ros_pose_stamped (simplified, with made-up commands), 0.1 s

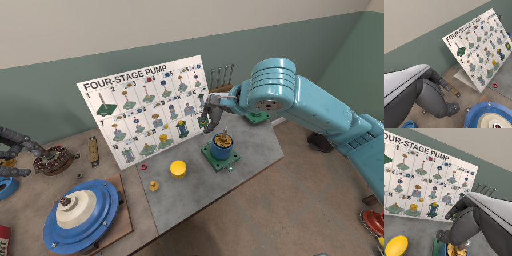R 480 -117 177, 2 33 -94, 100 -7 0, 18, tips 15 24 124, 15 70 125, 6 43 75. L 419 300 202, 0 -34 -94, -100 -1 0, 19, tips 15 -23 124, 15 -70 125, 7 -43 74. Base. Camera 181 -16 482, 68 -14 -72, -20 -98 0
right_pose: {position: {x: 0.4796, y: -0.1173, z: 0.1770}, orientation: {x: -0.723, y: -0.670, z: -0.124, w: 0.116}}
right_gripper: {position: 0.0180}
right_thumb: {thumb_x: 0.0151, thumb_y: 0.0237, thumb_z: 0.1241}
right_index: {index_x: 0.0149, index_y: 0.0700, index_z: 0.1250}
right_middle: {middle_x: 0.0065, middle_y: 0.0435, middle_z: 0.0746}
left_pose: {position: {x: 0.4189, y: 0.3003, z: 0.2025}, orientation: {x: 0.698, y: -0.695, z: 0.124, w: 0.123}}
left_gripper: {position: 0.0189}
left_thumb: {thumb_x: 0.0147, thumb_y: -0.0229, thumb_z: 0.1240}
left_index: {index_x: 0.0152, index_y: -0.0704, index_z: 0.1252}
left_middle: {middle_x: 0.0066, middle_y: -0.0431, middle_z: 0.0743}
base: {forward: 0.0000, left: 0.0000, turn_left: 0.000}

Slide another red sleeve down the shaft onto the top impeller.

right_pose: {position: {x: 0.4754, y: -0.0695, z: 0.1486}, orientation: {x: -0.773, y: -0.612, z: -0.134, w: 0.104}}
right_gripper: {position: 0.0185}
right_thumb: {thumb_x: 0.0153, thumb_y: 0.0234, thumb_z: 0.1240}
right_index: {index_x: 0.0147, index_y: 0.0700, index_z: 0.1250}
right_middle: {middle_x: 0.0064, middle_y: 0.0437, middle_z: 0.0746}
left_pose: {position: {x: 0.4190, y: 0.3005, z: 0.2024}, orientation: {x: 0.698, y: -0.695, z: 0.124, w: 0.123}}
left_thumb: {thumb_x: 0.0143, thumb_y: -0.0223, thumb_z: 0.1241}
left_index: {index_x: 0.0148, index_y: -0.0699, index_z: 0.1252}
left_middle: {middle_x: 0.0066, middle_y: -0.0432, middle_z: 0.0744}
base: {forward: -0.0003, left: 0.0002, turn_left: 0.000}
